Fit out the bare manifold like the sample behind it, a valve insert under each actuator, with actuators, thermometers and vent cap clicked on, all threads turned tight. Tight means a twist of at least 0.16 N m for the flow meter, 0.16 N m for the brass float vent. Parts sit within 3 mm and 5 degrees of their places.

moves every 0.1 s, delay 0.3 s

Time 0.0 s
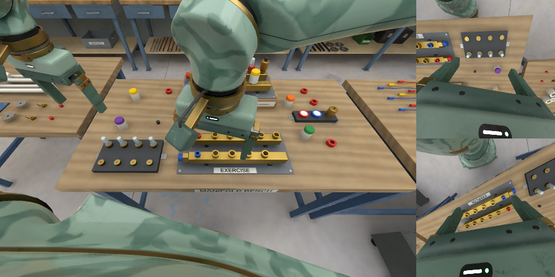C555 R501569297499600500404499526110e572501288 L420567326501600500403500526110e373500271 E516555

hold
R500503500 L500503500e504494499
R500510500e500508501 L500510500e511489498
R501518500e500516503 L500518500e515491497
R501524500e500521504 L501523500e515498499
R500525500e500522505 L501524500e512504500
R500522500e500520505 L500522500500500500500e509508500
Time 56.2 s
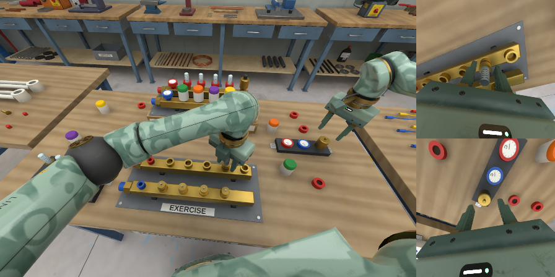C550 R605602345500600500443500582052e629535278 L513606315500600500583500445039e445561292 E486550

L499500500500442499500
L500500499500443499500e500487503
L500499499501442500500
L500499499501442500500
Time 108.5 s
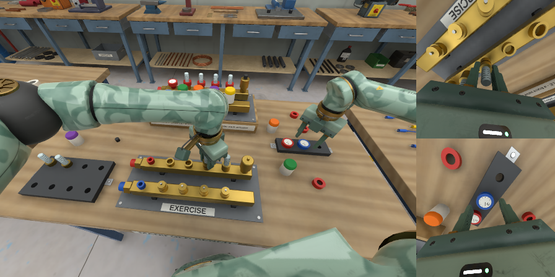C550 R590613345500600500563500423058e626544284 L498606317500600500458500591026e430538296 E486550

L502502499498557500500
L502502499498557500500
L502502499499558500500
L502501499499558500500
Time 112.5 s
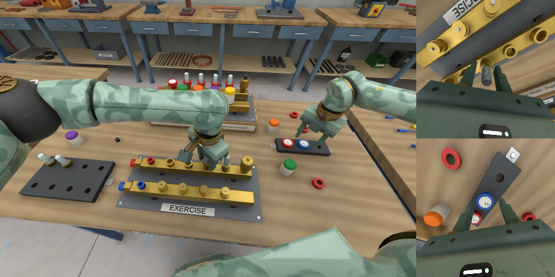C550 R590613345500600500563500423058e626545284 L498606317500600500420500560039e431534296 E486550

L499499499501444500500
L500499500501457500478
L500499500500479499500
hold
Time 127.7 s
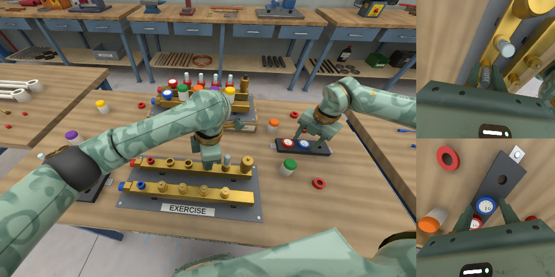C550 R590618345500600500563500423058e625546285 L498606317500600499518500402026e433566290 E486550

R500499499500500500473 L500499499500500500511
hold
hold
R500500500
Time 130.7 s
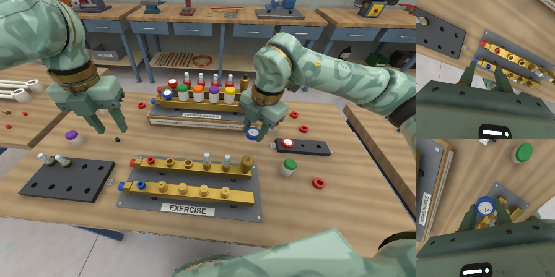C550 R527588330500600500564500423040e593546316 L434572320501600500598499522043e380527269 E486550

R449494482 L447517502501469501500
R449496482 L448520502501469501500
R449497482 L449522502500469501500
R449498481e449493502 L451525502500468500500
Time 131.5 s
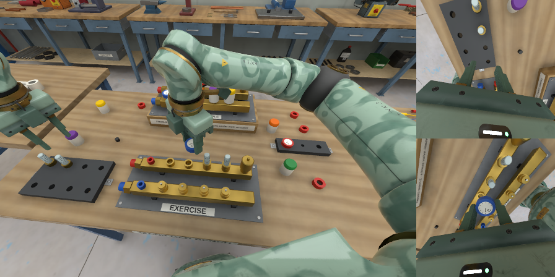C550 R482584316501600500564499423040e549543325 L388588322501600499539500592043e369535252 E486550

R453515480500499501500 L491522501501480501500
R459522482e462507484 L497512500501489500500
R468527485 L500503500501496500500
R481526491
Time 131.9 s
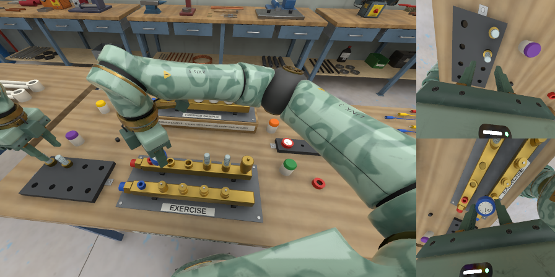C550 R461587307501600499564499423040e528545319 L377602322500600499499501600043e369540251 E486550

R491522496
R498513500
hold
L500500499
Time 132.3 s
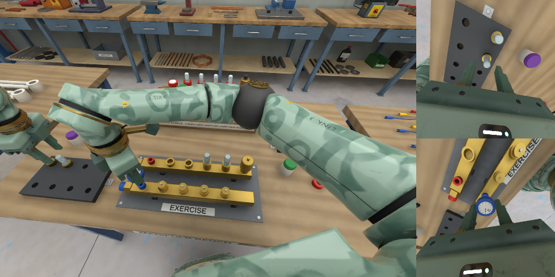C550 R449598302500600500565500424040e520550315 L376604323500600500492500600043e369540251 E486550

hold
R500500500
R500504499
R501508499501501500500e500501500
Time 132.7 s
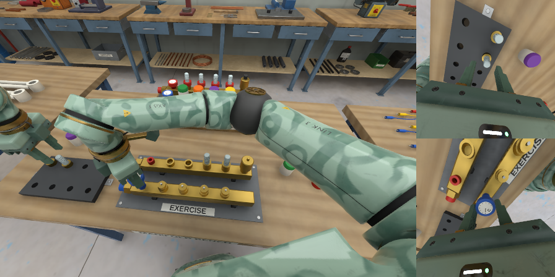C550 R449600302500600500565500424040e520551315 L376604323500600500492500600043e369540251 E486550

R501509499e500499501
R501509500e500500501
R501510500
R501510500
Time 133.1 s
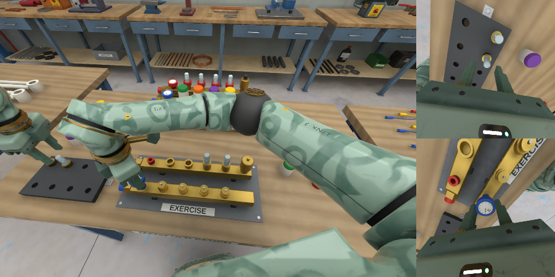C550 R449602302500600501564500423040e520551315 L376604323500600500492500600043e369540251 E486550

hold
R500504500
hold
hold
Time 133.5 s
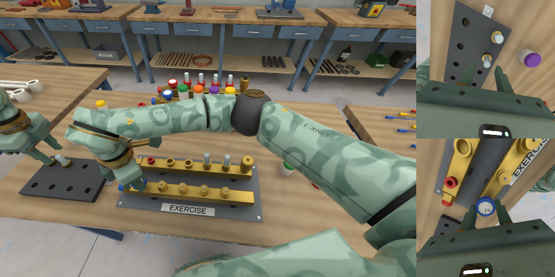C550 R449606302500600501564501423040e520552315 L376603323500600500492500600043e369540251 E486550

R500507500
R500512500
R500514500
R500515500
R500512500499500499500
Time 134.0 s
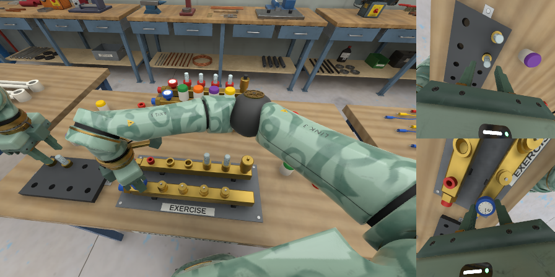C550 R449607302500600501564501423040e520553315 L376603323500600500492500600043e368540251 E486550

hold
hold
R500508500
R501504500
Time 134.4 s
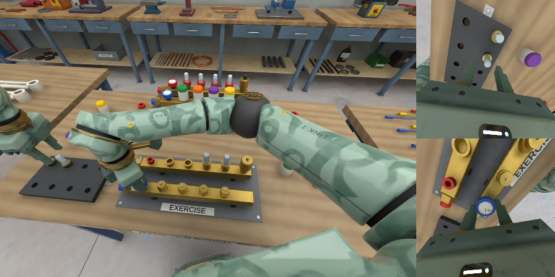C550 R449607302500600500564500423040e519553315 L376603323500600500492500600043e368540251 E486550

R500501500
R500498500 L500499500
R500497500
hold
hold
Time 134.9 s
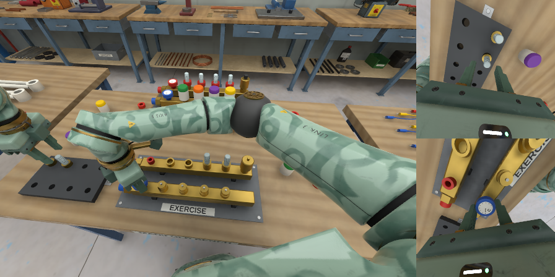C550 R449607301500600500564500423040e520553314 L376603323500600500492500600043e369540251 E486550

L500510501
L500521502
L500529502
L501531501
L500525500
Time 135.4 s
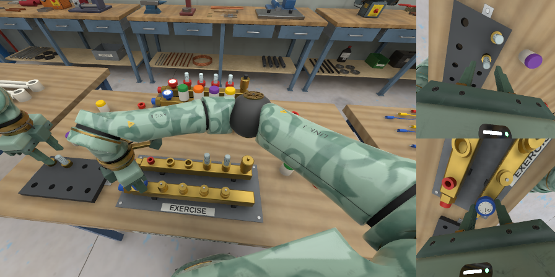C550 R449607301500600500564500423040e520553314 L376608323500600500492500600043e369542252 E486550

L501516499
L501507499
hold
hold
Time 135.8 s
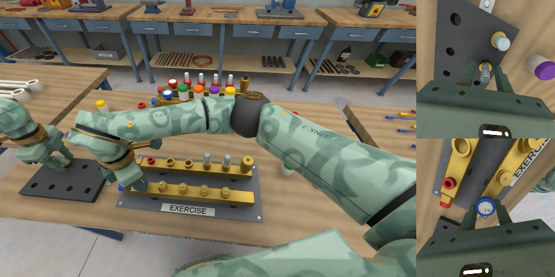C550 R449607301500600500564500423040e520553314 L376618323500600500492500600043e370547253 E486550

R500497500500500500512 L500499500500500500474
hold
hold
hold
hold
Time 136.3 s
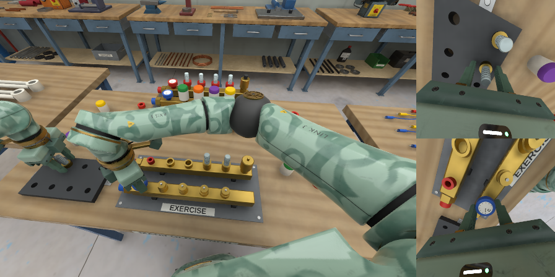C550 R449607302500600500564500423045e520553314 L376619323500600500492500600043e370547253 E486550

hold
R503489500 L500493499
R508478502 L502485499500498500500
R520470506 L508476499500489500500
R532469510500499500500 L517472499500480500500
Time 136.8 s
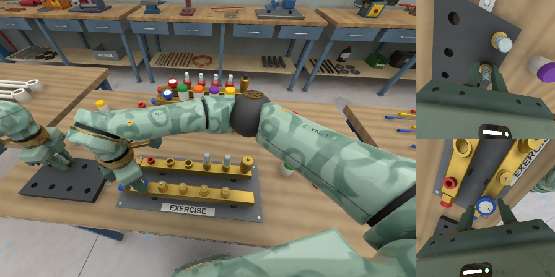C550 R449605302500600500564499423052e520552315 L376618323500600500492500600026e370547253 E486550

R542473514 L531472498500476500500
R548479517500499500500 L543475497500475500500
R551486518 L549480497500474500500
R552490518500499499505 L552484497500474500500e508484515
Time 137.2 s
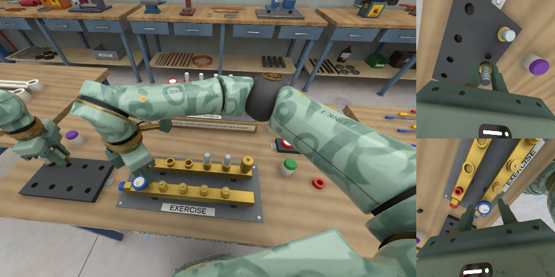C550 R461593306500600500565500424052e532544321 L383607323500600500468500595026e370542253 E486550

R553494518 L553487497500475500500
R553497518500499499500 L554488497500475500500
R553500518e554501498 L554491497500474499500
R552500519 L553492497500474499500
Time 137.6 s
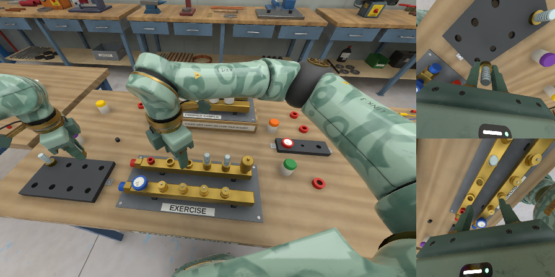C550 R483588314499600500566501425057e553541325 L405601322499600500436499576026e372536258 E486550

R553502519500499499500 L553493497500474499500
R553504518 L554493497500474500500
R552506517 L554495497500474500500
R552506518 L554496497501475500500
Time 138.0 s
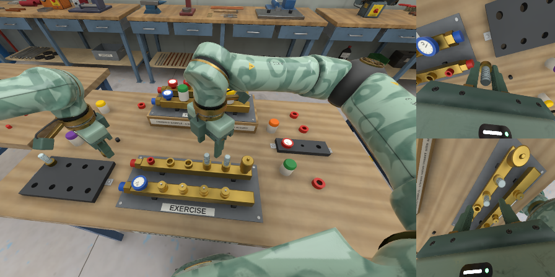C550 R505588322500600500567501426057e577541323 L428597321500600500412500547026e380530268 E486550

R551507519500499500500 L553498497501475500500
R550508518 L553499497501474499500
R550510517500499500500 L554500497501474499500
R550511517 L553502497501474500500
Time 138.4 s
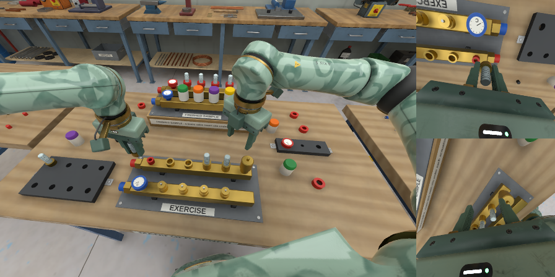C550 R527591330500600500568500426057e597541314 L451596320499600499401499512026e393524280 E486550

R550513518 L550504498501474500500
R549514518 L544506498501475499500
R548517518500499500500 L532509498501479499500
R546519517 L520510499501484499500
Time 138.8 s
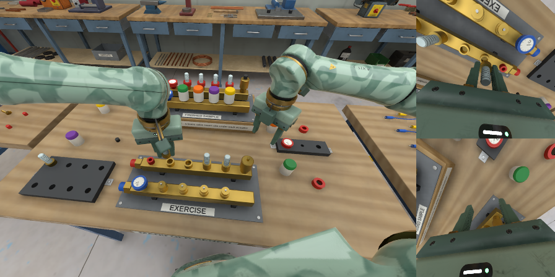C550 R548596337500600500568500427057e612541303 L473597319499600500404499474026e411519289 E486550

R541522515 L509507499500491499500
R535524513501499499500
R524523509
R513519504
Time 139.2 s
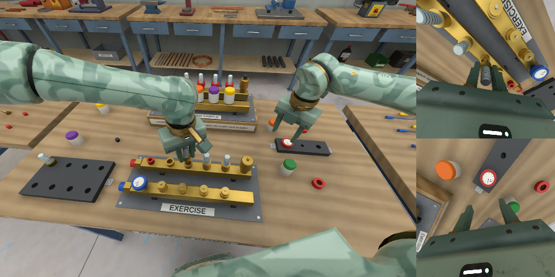C550 R568605345499600499569500428057e619542294 L483601318500600500413500451026e421519292 E486550

R505510501
R501503500
hold
L500499500
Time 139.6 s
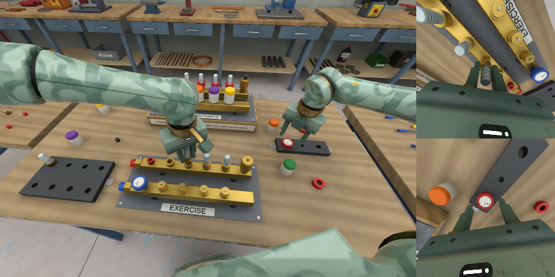C550 R576613347500600500570500428057e621544292 L483601318500600499413500451026e421519292 E486550

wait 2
R499499500
hold
R499499500
hold
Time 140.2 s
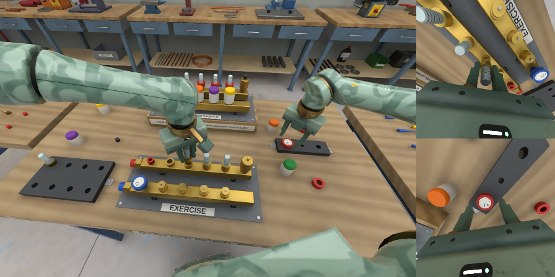C550 R576613347501600500570500428057e621544292 L483601319500600499413500451026e421520292 E486550

hold
hold
L500503499
L499506499501500500500
L499508500
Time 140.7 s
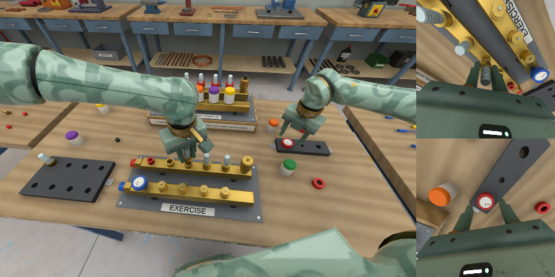C550 R575613347501600500570500428057e620544293 L483601319500600499413500451026e421519292 E486550

L499508500
L500509500
L500509499
hold
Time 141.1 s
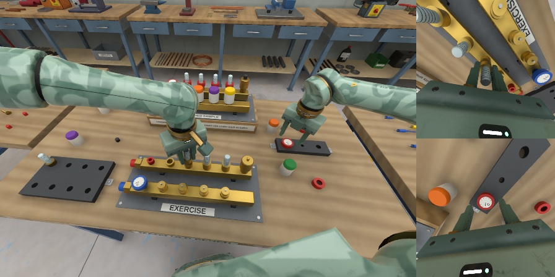C550 R575613347501600500570500428057e620544293 L483603319500600500413500451026e421521293 E486550

L500502499
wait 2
L500502499500523501500
L500502499499546501500
L501502499499556501500
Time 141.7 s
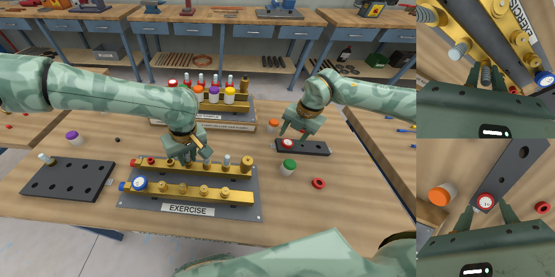C550 R575613347501600500570500428057e620544293 L483606319500600500413500451026e421523293 E486550

L501502499499558501500
L501502499498558501500
L501502499498558502500
L501502499499558501500
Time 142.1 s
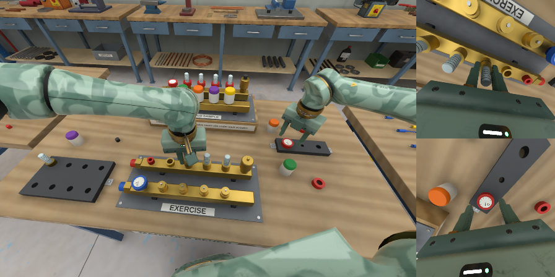C550 R575613347501600500570500428057e621544293 L483606319500600501401500512026e418529293 E486550

L502502500499558501500
L502502499499557501500
L502502499499557501500
L502502499499558500500
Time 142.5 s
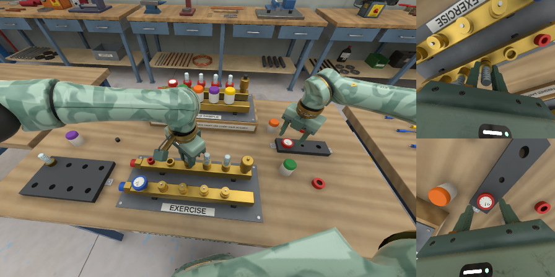C550 R575612347501600500570500428057e620544293 L483606319500600500443500582026e417536293 E486550

L502502499499558500500
L502502499499558500500
L502502499498558500500
L503502499498558501500e502521498
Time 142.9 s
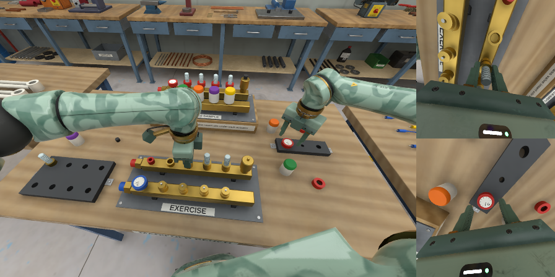C550 R575612347501600500570500428057e621544293 L483606319499600501522500597026e416543293 E486550

L503501499499557501500
L503501499499558500500
L503501499498558500500
L503501499498557501500
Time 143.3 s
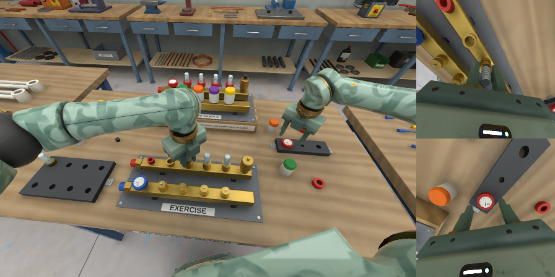C550 R575612347501600500570500428057e621544293 L483606318499600501587500548026e416550292 E486550

L503501499499557501500
L503501499499558501500e506519496
L503501499499554501500
L503501499500535500500
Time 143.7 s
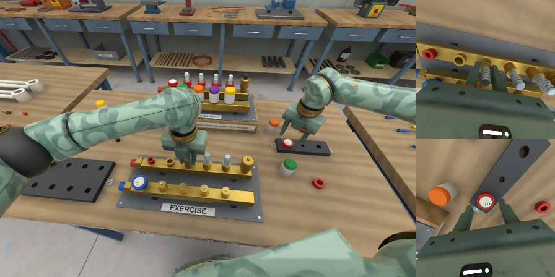C550 R575612347501600500570500428057e621544293 L483606318500600500595500468026e417556290 E486550

L503501499500514500500
hold
hold
L503501499500500499513
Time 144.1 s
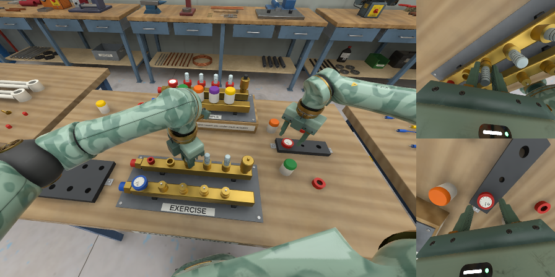C550 R575612347501600500570500428057e621544293 L483606318499600500559501419026e418561289 E486550

hold
hold
hold
L499499500500488500500
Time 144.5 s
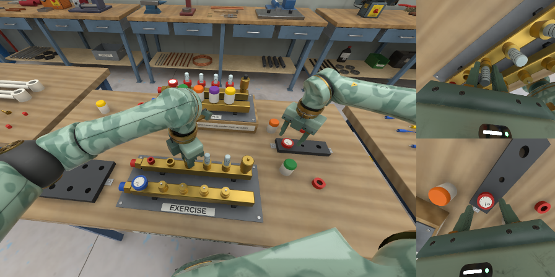C550 R575612347501600500570500428057e621544293 L483606318500600500558500419037e418561289 E486550

L500497500501466500500
L500497500501450500500
L500498500501445499500
L499499500501444499500e498487503
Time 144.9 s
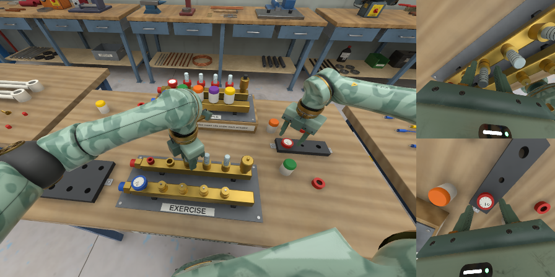C550 R575612347501600500570500428057e621544293 L483606318500600500568500427039e418559290 E486550

L500500499501444499500
L500500499501444499500
L500499499501444499500
L499499499500444499500
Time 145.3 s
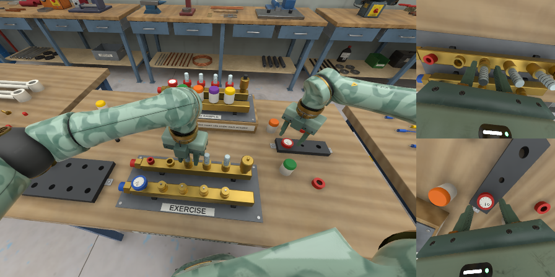C550 R575612347501600500570500428057e620544293 L483606318500600500600500499039e416553291 E486550

L499500500500444499500
L500500500501444500500
L500499499501444500500e502486502
L500499499501444499500
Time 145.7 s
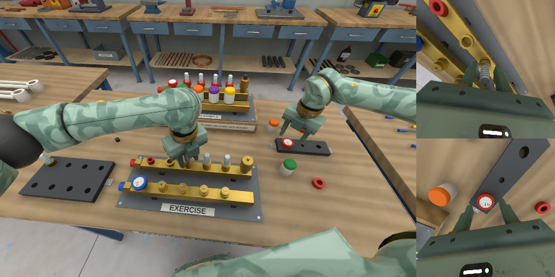C550 R575612347501600500570500428057e620544293 L483606318500600500568500573039e416545292 E486550

L500499500501444499500
L500499500501444499500
L500499500501444499500
L499500499501444499500
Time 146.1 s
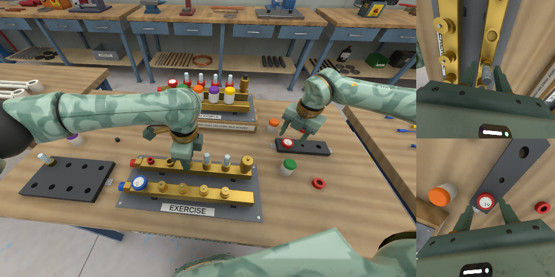C550 R575612347501600500570500428057e620544293 L483606318500600501493499600039e416539293 E486550

L499500499500444499500
L500499499500444499500
L500499500501444500500
L500499500501444500500
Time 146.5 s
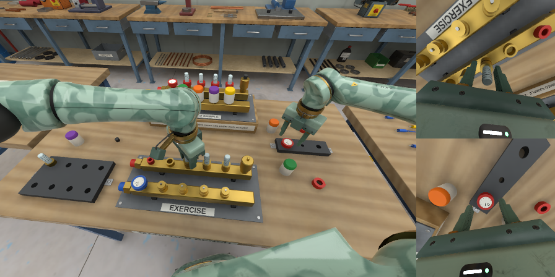C550 R575612347501600500570500428057e620544293 L483606318500600501428499570039e417533293 E486550

L499499500501444499500
L500499499501457499478
L500500499500478500500
L500500499500494500500
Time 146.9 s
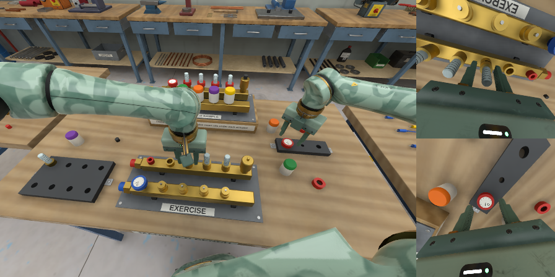C550 R575612347501600500570500428057e620544293 L483606318500600500401500484039e421523293 E486550

hold
L501500499500514500500
L501500499499538500500
L501500499499554500500
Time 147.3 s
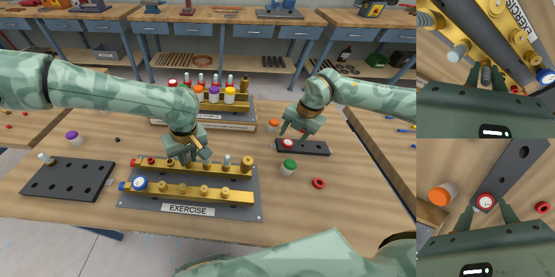C550 R575612347501600500570500428057e620544293 L483606318500600500410500456026e422521293 E486550

L501500499499560501500
L501500499499561501500
L501500499498562501500
L501500499498562501500
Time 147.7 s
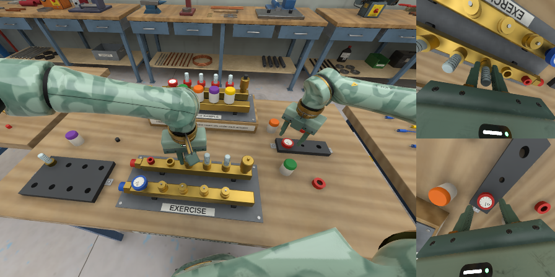C550 R575612347501600500570500428057e621544293 L483606318500600501401500510026e419528293 E486550

L502500499499562501500
L502500499499561501500e498522499
L502500499499561501500
L502500499499562500500
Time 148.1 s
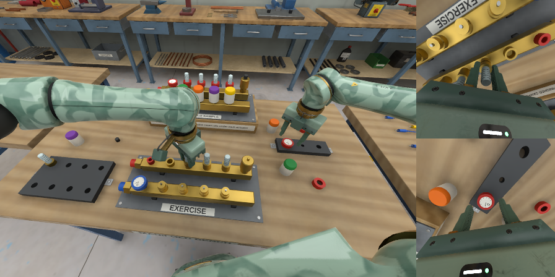C550 R575612347501600500570500428057e621544293 L483606318500600500446500584026e417536293 E486550

L502500499499562500500
L502500499498561500500
L502500499498561501500
L503500499499562501500
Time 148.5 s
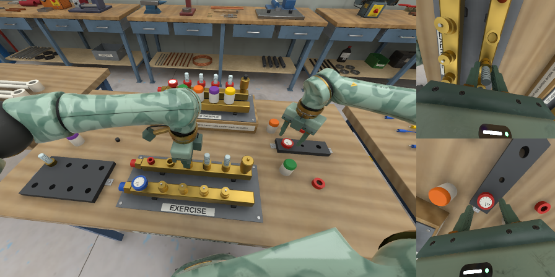C550 R575613347501600500570500428057e621544293 L483606319499600501531499595026e416544292 E486550

L503500499499562501500e502520497
L503500499498561501500
L503499499498562501500
L503499499498562501500
